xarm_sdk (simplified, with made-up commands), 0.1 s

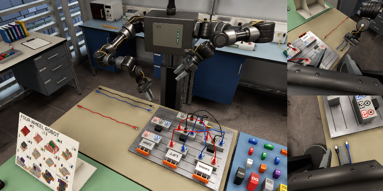R 445 -21 80, 9 50 -86, 99 -16 1, 24. L 475 157 319, 27 -65 -71, -93 -38 -1, 64. Base. Camera 1430 349 940, -72 -31 -62, -36 93 -4
right.set_servo_cartesian([445.4, -20.7, 79.9, 179.4, -30.3, 80.9])
right.set_gripper_position(185)
left.set_servo_cartesian([474.5, 156.8, 318.9, -179.2, -44.8, -68.5])
left.set_gripper_position(498)
base.move(0.0, 0.0, 0.0)

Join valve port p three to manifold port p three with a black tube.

right.set_servo_cartesian([452.2, -17.2, 76.5, 180.0, -30.0, 80.7])
left.set_servo_cartesian([483.2, 161.3, 314.1, -180.0, -44.9, -67.9])
base.move(-4.4, 0.0, -0.3)
